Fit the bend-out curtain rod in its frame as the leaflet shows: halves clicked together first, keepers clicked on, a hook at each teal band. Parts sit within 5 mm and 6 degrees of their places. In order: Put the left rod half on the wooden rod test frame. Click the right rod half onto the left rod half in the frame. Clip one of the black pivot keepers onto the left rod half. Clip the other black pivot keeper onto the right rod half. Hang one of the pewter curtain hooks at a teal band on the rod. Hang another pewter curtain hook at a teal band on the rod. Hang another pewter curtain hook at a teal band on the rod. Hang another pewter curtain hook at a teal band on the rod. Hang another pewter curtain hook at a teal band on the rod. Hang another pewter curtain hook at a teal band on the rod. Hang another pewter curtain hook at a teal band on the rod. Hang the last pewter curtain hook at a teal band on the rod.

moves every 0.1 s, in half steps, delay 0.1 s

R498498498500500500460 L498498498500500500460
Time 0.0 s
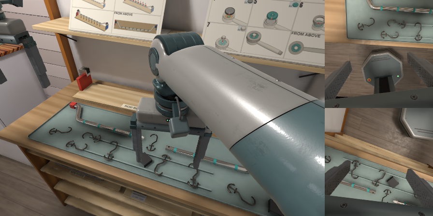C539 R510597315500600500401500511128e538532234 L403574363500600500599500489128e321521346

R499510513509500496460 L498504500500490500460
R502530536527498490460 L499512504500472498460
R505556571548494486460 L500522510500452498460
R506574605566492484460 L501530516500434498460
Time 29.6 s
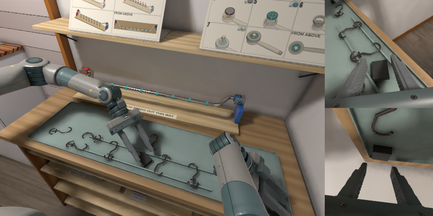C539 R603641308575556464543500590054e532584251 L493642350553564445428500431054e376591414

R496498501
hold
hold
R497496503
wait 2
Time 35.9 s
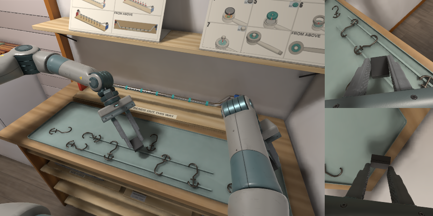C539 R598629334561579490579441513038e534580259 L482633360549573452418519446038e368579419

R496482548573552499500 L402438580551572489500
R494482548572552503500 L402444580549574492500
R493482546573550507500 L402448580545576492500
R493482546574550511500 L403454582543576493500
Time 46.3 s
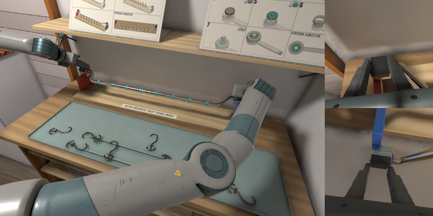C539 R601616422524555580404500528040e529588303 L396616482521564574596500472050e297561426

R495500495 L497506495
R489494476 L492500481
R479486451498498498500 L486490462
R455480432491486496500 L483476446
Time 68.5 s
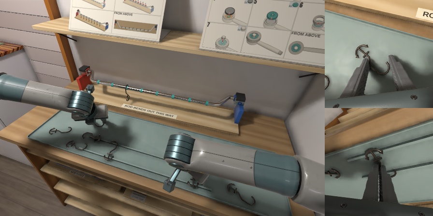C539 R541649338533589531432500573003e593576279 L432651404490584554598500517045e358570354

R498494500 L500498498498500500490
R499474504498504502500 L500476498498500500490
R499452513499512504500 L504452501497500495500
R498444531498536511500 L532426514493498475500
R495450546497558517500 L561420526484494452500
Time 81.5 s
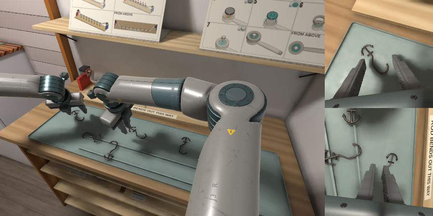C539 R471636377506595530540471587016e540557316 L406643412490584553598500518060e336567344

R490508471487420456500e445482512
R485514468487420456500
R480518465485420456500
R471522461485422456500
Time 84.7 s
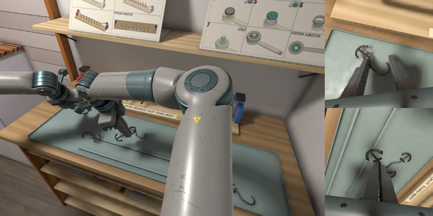C539 R474636371529594516495484599003e527551319 L414640414510585552599486504045e332568342

R541492518504584520500 L668444503470488418500e536526525
R538494514504584518500 L674450500465488420500
R535498513501584516500 L673458498457488423500
R533502511499586516500 L675462498452490426500
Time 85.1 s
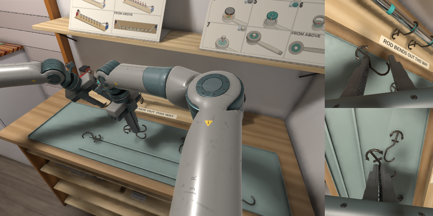C539 R483634375522598503554485583003e532554318 L447629416551577538577439520045e338571346

R533504509497586515500 L674462500448490429500
R530506508495586515500 L670460503445488432500
R528508506495586513500 L664456504444486436500
R526510505493586514500 L653456509444484440500e608574528
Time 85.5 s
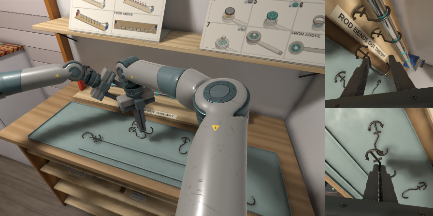C539 R488636378511599492590494543003e535557318 L477623416579559519545425548045e352583353

R527512502488586513500 L620472518458488454500
R527512502486584513500 L581492526473492471500
R527510502484584514500e520528500 L541504522489496486500
R527510502483584514500e524528497
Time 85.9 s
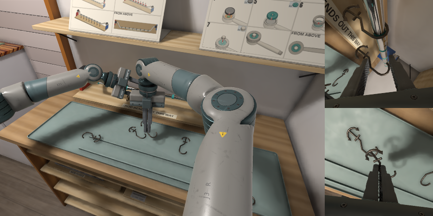C539 R493638379496598483600503491003e540562318 L497619420590541512522430568045e369594357

R531510500478584513500 L504498499500498498500
R530510498476582513500
R535508499474580514500
R535508499472574514500
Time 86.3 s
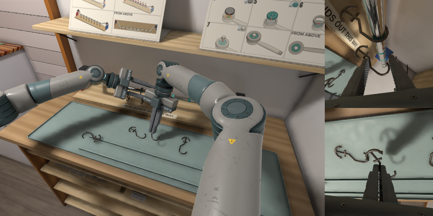C539 R498640379477594477581506441003e546566316 L498619421591539513520431569045e372596357

R529516500478558511500
R518528498483538508500
R509524496
R503512497496506501500
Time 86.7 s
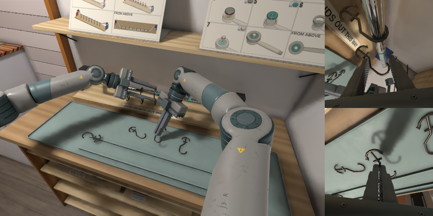C539 R503644380462589475556500417003e551572315 L499619421591540513520431569045e372596357

hold
hold
R499498496
R499500496 L502498500
R500512498502502500500 L504502511502500498500
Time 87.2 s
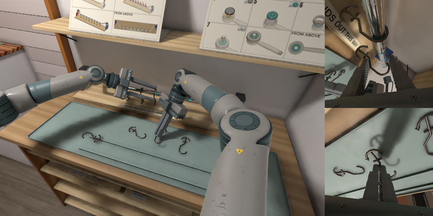C539 R503645380462589474555500417003e551574315 L498619421591540513520431569045e372596357

R500526498 L507506523
R500532498 L508512529503500497500
R500526498 L508516527
R499514496 L505518522
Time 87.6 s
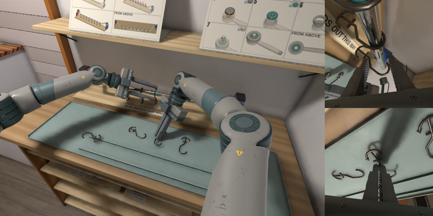C539 R503649380462589475555500416003e552576315 L499620425591538513520430568045e375598358

L503520516
L502524510
R500498498500500500513 L503524505
R500498498 L502516502
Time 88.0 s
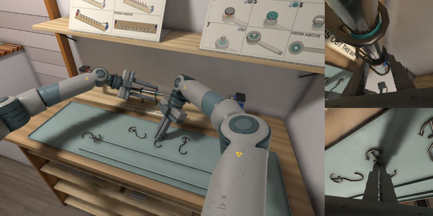C539 R503651380462589475555500416003e552577315 L500624429592538513519429568045e379601358

hold
hold
hold
hold
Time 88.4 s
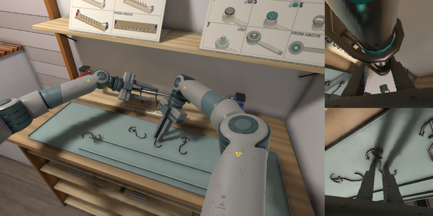C539 R503651380462589475555500416016e552577315 L501627429592538514519429568045e380603357

hold
hold
L500496498500500500515
hold
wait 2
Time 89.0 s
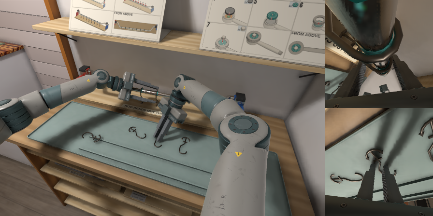C539 R503651380462589475555500416016e552577315 L501627429592538514519429568060e380603357

R505484497502500500500 L490492492
R518460496503500497500 L470480486
R550444496509500492534 L452468475508502509500
R594444492514498487500 L441460463518506527500
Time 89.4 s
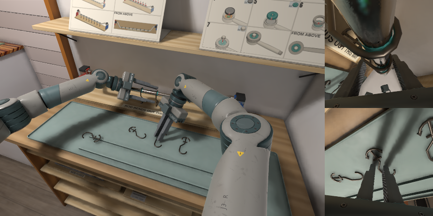C539 R504649380462589476555500416016e553575314 L499626429591538514519429568060e378602357

R635452492519498482500 L443466453530510545500
R658462491520498479500 L454482446537514560500
R663468490518500478500e559460451 L466504444541516569500
R663472490517500476500 L474522444542516573500
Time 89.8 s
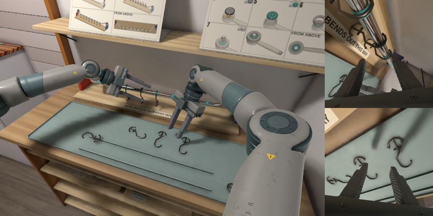C539 R525640379472595485556503417050e564567306 L489620421582555517539426555060e367587357

R662472492517502472500 L481536441542514573500
R660472493516502470500 L487548437540512573500e567400496
R643474492512504471500 L492554432538512574500e591408495
R615476494511502473500 L494558426537510576500
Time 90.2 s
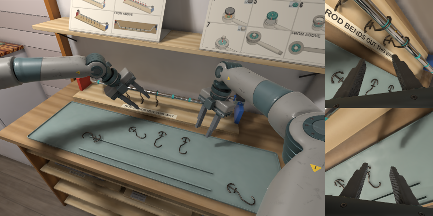C539 R554635378487599495556503417050e574560296 L485626411553580529574440532060e372566357

R577484496506502480500 L497560419533508577500
R538488498 L498560413530504575500
L497554417527502568500
L497542427520500555500
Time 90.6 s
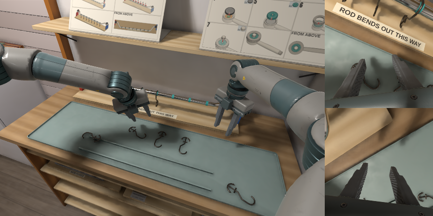C539 R571632377499600500555500416050e578557292 L485637397514588545595475518060e394553355

R496498499 L496526450514498536500
L494512473506498519500
hold
hold
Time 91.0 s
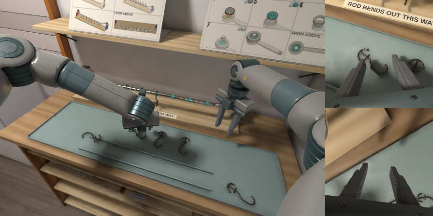C539 R571632377500600500555500416050e577557292 L485644387491584554599500517060e413551351

hold
hold
hold
hold
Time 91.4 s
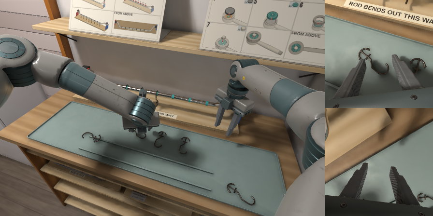C539 R571632378500600500555500416050e577557292 L484644387490584554599501517060e414551351

R495496497
R493496497
hold
hold
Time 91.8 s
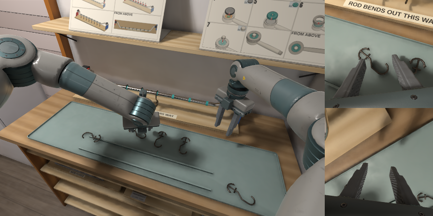C539 R570632377500600500555500416050e578557292 L485644387490584554599500517060e414551351

hold
L494516499
L494534501
L494542501
L496534501500500498500
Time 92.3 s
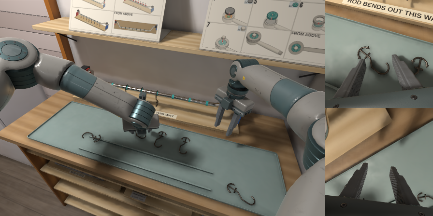C539 R570632377500600500555500416050e577557292 L484646387490584554599500517060e414553352

hold
L497506497500500500460
L497502497500500500460
L498502498500500500460
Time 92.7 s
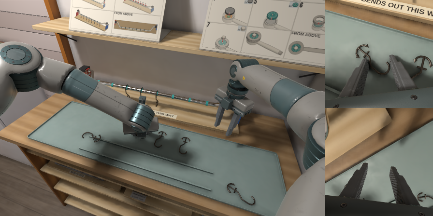C539 R570632377500600500555500416050e577557292 L484651387491584554599500517045e414555352

L498502498500500500490
L498498498500500500490
L498478500500500498490
L505452503497500495500
L527428521491498475500
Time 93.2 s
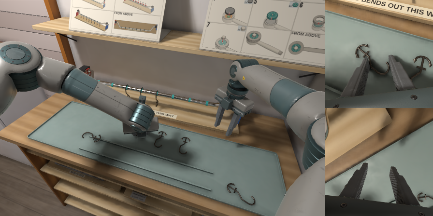C539 R570632377500600500555500416050e577557292 L484649388491584554599500517045e414555352

L553420538482494455500e443492510
L568424551474490436500e424516518
L572432552470490427500e417540524
L567446547469488423500e413558524
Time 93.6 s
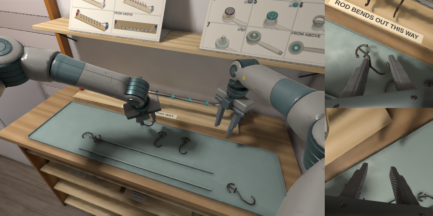C539 R570632377500600500555500416050e577557292 L494636394513589543594475523045e405552353

L560454541467486421500
L550460534465484422500
L545462531463484422500
L542462532461486422500
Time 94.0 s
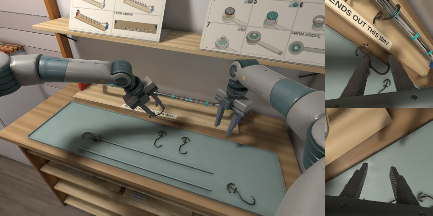C539 R570632377500600500555500416050e578557292 L505628402551581528571442540045e390563357

L542460532460486425500
L543456538460488427500
L544454542463490430500
L537470547472494447500
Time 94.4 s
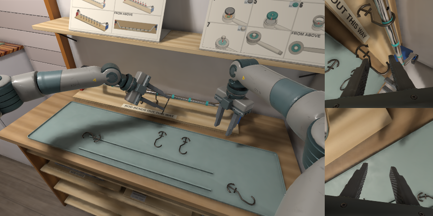C539 R570632377500600500555500416050e578557292 L513621408581556516537430561045e381582359

L528488547482496465500
L517500531492498481500
hold
hold
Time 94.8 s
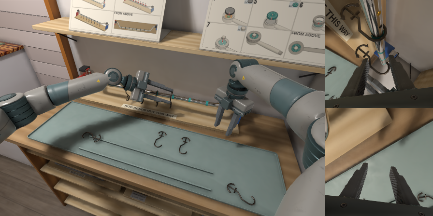C539 R570632378500600500555500416050e578557292 L517619416591540512521431569045e386598358

hold
L499498496
hold
hold
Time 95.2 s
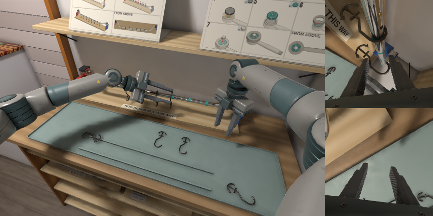C539 R570632377500600500555500416050e578557292 L517619416591539513520431569045e386599358

hold
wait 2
L502502510
L507508523
L508514529500498500500
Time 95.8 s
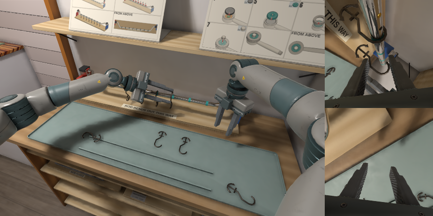C539 R570632377500600500555500416050e578557292 L518619417591539513520431569045e386599358

L508516527
L504518520
L501522516
L500524510
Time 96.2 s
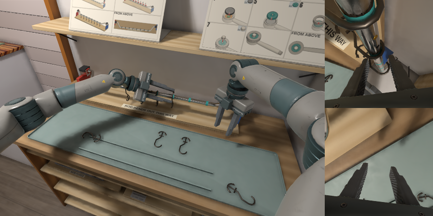C539 R570632377500600500555500416050e578557292 L520623422591539513520431569045e392601358

L501522506
L498514502
hold
hold
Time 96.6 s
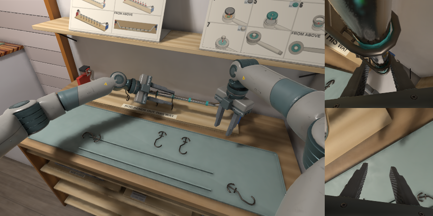C539 R570632377500600500555500416050e578557292 L520627423591539513520431569045e394604357

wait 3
L498496498
L496496499
hold
hold
L498496498
hold
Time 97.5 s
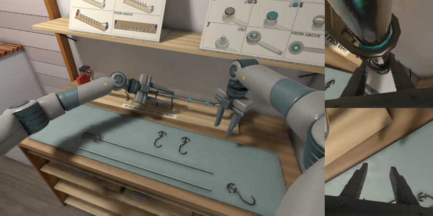C539 R570632377500600500555500416050e578557292 L520626424591539513520431569045e394604357

hold
L499498496500500500515
hold
hold
hold
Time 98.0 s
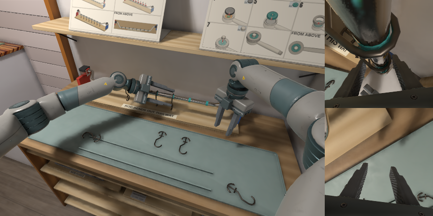C539 R570632377500600500555500416050e578557292 L520626423591539513520431569060e394604357

L486490493
L466476485
L457462472513510505500
L469458458533524513500
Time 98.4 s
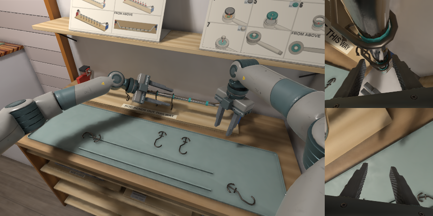C539 R570632377500600500555500416050e578557292 L518625423591539513520431569060e391603358

L488464445552538524500
L503480436563546528500
L508496431568548531500
L511510428570550532500e513462503
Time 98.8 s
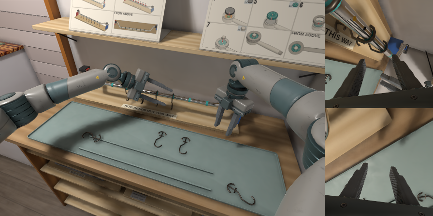C539 R570632377500600500555500416050e578557292 L515619413587549507543418537060e386597359

L511520426568550533500e515460503
L514530421569550535500
L518538419567550535500
L523544415567550537500
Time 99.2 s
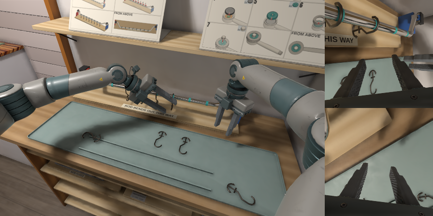C539 R570632377500600500555500416050e578557292 L517623401579561506562422491060e388590359

L528550412565550537500
L534554409564550540500
L539558406562550542500
L545558405562548542500
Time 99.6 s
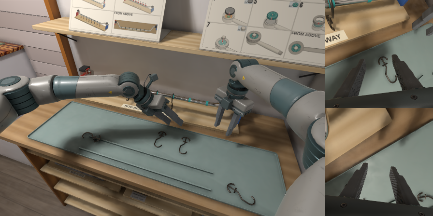C539 R570632377500600500555500416050e578557292 L523633384563576513565456438060e395582359

L546550410555542539500
L540540426543532532500
L527526451529522522500
L511512475
